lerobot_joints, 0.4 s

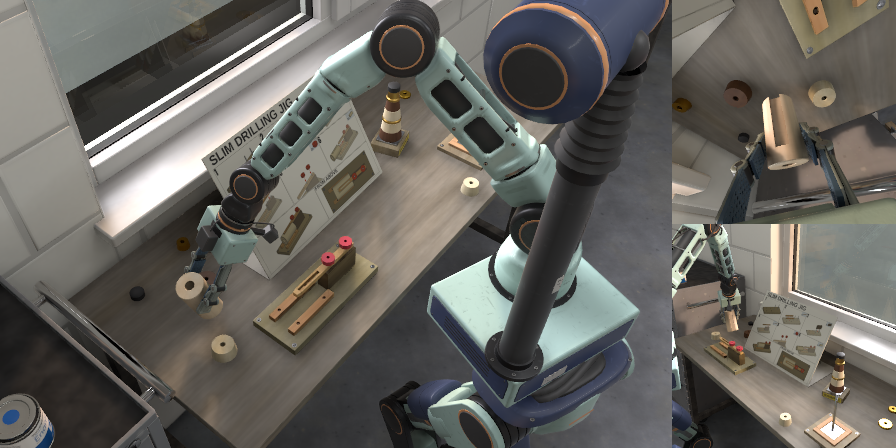R joints -31 42 21 105 11 11 -59, 378 491 105, 8 47 -88, -99 -3 -11, 55. Torso joints 343. Base. Camera -426 661 1135, 59 -35 -73, -51 -86 0
{"j1.pos": -31.3, "j2.pos": 42.4, "j3.pos": 21.2, "j4.pos": 105.3, "j5.pos": 10.9, "j6.pos": 11.1, "j7.pos": -59.4, "grip.pos": 40, "t1.pos": 343.4, "forward.pos": 0.0, "left.pos": 0.0, "turn_left.pos": 0.0}

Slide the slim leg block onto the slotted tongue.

{"j1.pos": -62.5, "j2.pos": 40.8, "j3.pos": -3.7, "j4.pos": 98.0, "j5.pos": -9.6, "j6.pos": 33.6, "j7.pos": -31.8, "grip.pos": 34, "t1.pos": 344.4, "forward.pos": 0.0, "left.pos": 0.0, "turn_left.pos": 0.0}
